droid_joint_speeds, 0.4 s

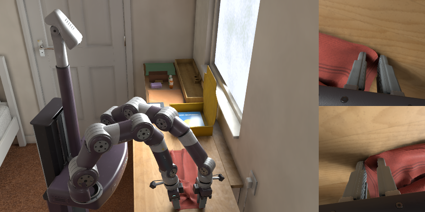R joints -31 27 45 89 -19 8 34, 406 3 18, 18 6 -98, -26 97 1, 22. L joints -18 53 24 63 2 42 -140, 518 31 17, -4 -2 -100, 40 -92 0, 22. Torso joints 744. Base. Camera 539 -1085 1209, -17 84 -51, 98 20 0

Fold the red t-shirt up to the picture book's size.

[-0.02, 0.02, -0.03, 0.02, 0.05, -0.01, -0.03, 0.85, 0.01, -0.02, 0.01, 0.02, -0.02, -0.01, 0.00, 0.86, 0.000, 0.000, 0.000, 0.000]
